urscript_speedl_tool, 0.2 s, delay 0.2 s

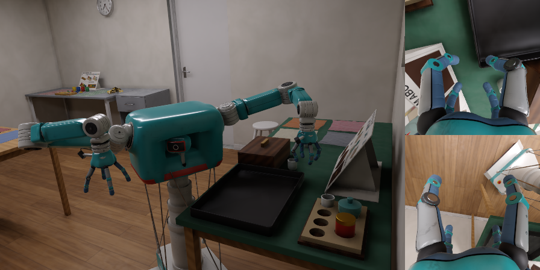R -369 456 982, 0 100 0, 89 0 45, 126, tips 0 -73 123, 72 0 123, 0 72 123, -72 0 123. L 400 512 1215, -1 100 -1, -100 -1 -5, 65, tips 0 40 123, 40 0 123, 0 -39 123, -40 0 123. Base. Camera 635, -2 29 96, 100 8 0

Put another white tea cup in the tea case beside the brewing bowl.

speedl(in_tool([0.002, 0.000, -0.001, 0.00, 0.00, 0.00]), a=5) # right
rq_move(0) # right
set_thumb([0.000, 0.000, 0.000]) # right
set_index([0.000, 0.000, 0.000]) # right
set_middle([0.000, 0.000, 0.000]) # right
set_ring([0.000, 0.000, 0.000]) # right
speedl(in_tool([-0.218, -0.026, 0.006, 0.01, 0.04, -0.22]), a=5) # left
rq_move(122) # left
set_thumb([0.000, 0.000, 0.000]) # left
set_index([0.000, 0.000, 0.000]) # left
set_middle([0.000, 0.000, 0.000]) # left
set_ring([0.000, 0.000, 0.000]) # left
set_base([0.000, 0.000, 0.00])
